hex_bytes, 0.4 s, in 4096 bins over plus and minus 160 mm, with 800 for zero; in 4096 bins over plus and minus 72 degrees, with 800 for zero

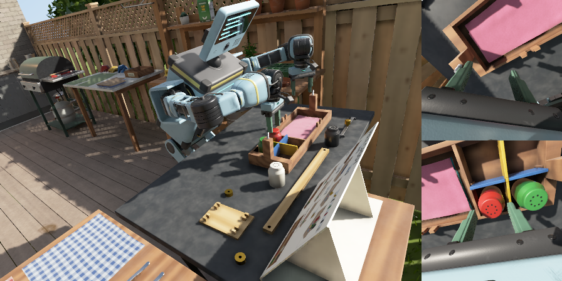R 186 511 1011, 0 100 0, -62 0 -78, 57. L 369 456 1230, 0 100 0, -99 0 -12, 70. Base. Camera 1425, -8 47 88, 99 17 0

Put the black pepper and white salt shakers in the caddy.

90B89A6A98008008007A3A0775A80C81186F7745DD800800800
